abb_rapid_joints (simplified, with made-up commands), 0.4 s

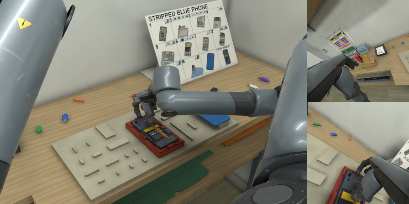R joints 1 45 -22 118 6 -84 72, 513 -336 46, 1 -1 -100, 79 -61 1, 18, tips 18 24 116, 26 73 119, 6 44 70, -13 40 63. L joints 59 75 -25 130 75 -98 61, 516 195 407, 0 0 -100, -100 0 0, 96, tips 17 13 122, 29 -106 123, 6 -107 125, -18 -107 121. Torso joints 698. Base. Camera 125 413 662, 36 -76 -55, -90 -43 1
T_ROB_R: MoveAbsJ [0.8,44.5,-21.7,117.5,5.9,-84.4,71.9], v10, fine, tool0;
T_ROB_R: g_MoveTo 18.1;
T_ROB_R: Set_thumb [17.9,24.0,116.2];
T_ROB_R: Set_index [26.1,73.3,118.9];
T_ROB_R: Set_middle [5.6,43.9,70.5];
T_ROB_R: Set_ring [-13.1,39.8,62.6];
T_ROB_L: MoveAbsJ [59.4,74.6,-24.6,129.7,75.0,-98.4,61.4], v10, fine, tool0;
T_ROB_L: g_MoveTo 96.0;
T_ROB_L: Set_thumb [16.9,12.6,122.0];
T_ROB_L: Set_index [29.1,-106.0,123.5];
T_ROB_L: Set_middle [5.6,-106.9,124.6];
T_ROB_L: Set_ring [-18.0,-107.0,121.0];
Set_torso [697.8];
Set_base [0.0,0.0,0.0];

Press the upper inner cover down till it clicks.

T_ROB_R: MoveAbsJ [-5.8,49.9,-15.7,123.2,12.2,-79.2,64.0], v80, fine, tool0;
T_ROB_R: g_MoveTo 68.2;
T_ROB_R: Set_thumb [17.0,-14.1,121.4];
T_ROB_R: Set_index [28.8,97.9,125.2];
T_ROB_R: Set_middle [5.6,43.9,75.2];
T_ROB_R: Set_ring [-13.2,39.9,66.4];
T_ROB_L: MoveAbsJ [59.5,74.7,-24.3,130.0,75.2,-98.5,61.5], v10, fine, tool0;
